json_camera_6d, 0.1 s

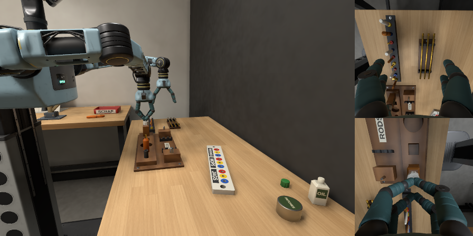R -155 -2 840, 1 97 24, -99 5 -16, 0, tips 18 -5 128, 19 5 129, -19 5 131, -19 -4 131. L -83 -105 1060, 1 97 25, 99 -5 17, 112, tips 19 66 131, 19 -66 131, -19 -66 131, -19 66 131. Base. Camera 309, -1 -97 -25
{"right": {"position": [-0.155, -0.002, 0.840], "rotation": [0.172, 0.230, -0.958, -0.985, 0.050, -0.165], "gripper": 0.000, "thumb": [0.018, -0.005, 0.128], "index": [0.019, 0.005, 0.129], "middle": [-0.019, 0.005, 0.131], "ring": [-0.019, -0.004, 0.131]}, "left": {"position": [-0.083, -0.105, 1.060], "rotation": [-0.172, -0.241, 0.955, 0.985, -0.048, 0.166], "gripper": 0.112, "thumb": [0.019, 0.066, 0.131], "index": [0.019, -0.066, 0.131], "middle": [-0.019, -0.066, 0.131], "ring": [-0.019, 0.066, 0.131]}, "base": [0.000, 0.000, 0.000]}

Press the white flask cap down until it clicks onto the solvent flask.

{"right": {"position": [-0.152, -0.018, 0.831], "rotation": [0.173, 0.240, -0.955, -0.985, 0.052, -0.165], "gripper": 0.000, "thumb": [0.018, 0.017, 0.115], "index": [0.019, -0.029, 0.104], "middle": [-0.019, -0.030, 0.102], "ring": [-0.019, 0.032, 0.101]}, "left": {"position": [-0.082, -0.105, 1.059], "rotation": [-0.172, -0.241, 0.955, 0.985, -0.047, 0.166], "gripper": 0.112, "thumb": [0.019, 0.066, 0.131], "index": [0.019, -0.066, 0.131], "middle": [-0.019, -0.066, 0.131], "ring": [-0.019, 0.066, 0.131]}, "base": [0.000, 0.000, 0.000]}
